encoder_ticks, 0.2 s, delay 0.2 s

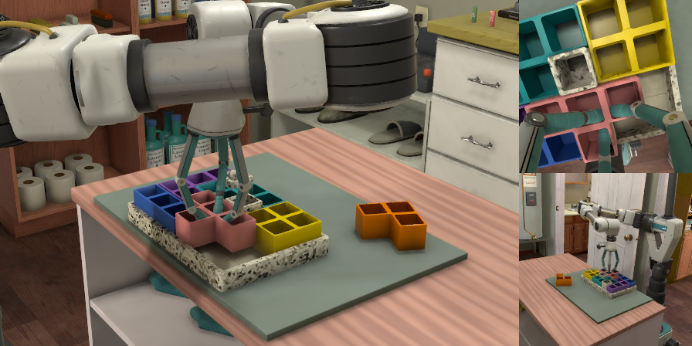R joints 106 46 -102 125 -85 81 31, 375 -100 71, -1 2 -100, -69 -73 -1, 7, tips 0 -5 198, 11 5 199, -11 5 200. Torso joints 292. Camera -177 -1044 605, 51 77 -39, 83 -55 0
3255,2567,884,3465,1075,2970,2401,7,0,-5,198,11,5,199,-11,5,200,292

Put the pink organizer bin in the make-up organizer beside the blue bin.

3253,2562,866,3466,1063,2953,2405,11,0,-8,198,13,6,200,-13,6,200,291
